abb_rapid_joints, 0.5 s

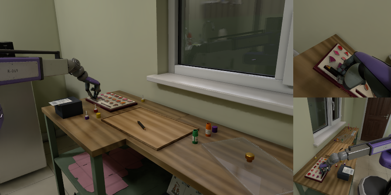R joints -51 83 180 -26 -55 46, 567 553 45, 0 0 -100, 97 25 0, 7, tips 14 37 122, 24 58 122, 6 58 123, -8 29 69, -17 31 61. Torso joints 584. Base. Camera 307 -787 429, 40 87 -29, 90 -43 -3
MoveAbsJ [-51.0,83.3,179.9,-25.9,-55.0,46.1], vmax, fine, tool0;
g_MoveTo 6.7;
Set_thumb [14.1,36.7,121.8];
Set_index [23.7,58.3,121.8];
Set_middle [5.7,58.4,122.6];
Set_ring [-8.4,29.2,69.1];
Set_little [-16.9,31.0,60.8];
Set_torso [584.5];
Set_base [0.0,0.0,0.0];

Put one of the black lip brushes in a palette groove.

MoveAbsJ [-51.2,82.5,182.6,-26.5,-54.7,47.2], vmax, fine, tool0;
g_MoveTo 8.4;
Set_thumb [14.2,35.6,121.8];
Set_index [23.7,59.4,121.8];
Set_middle [5.7,59.5,122.6];
Set_ring [-8.8,29.2,68.6];
Set_little [-16.2,31.0,60.8];
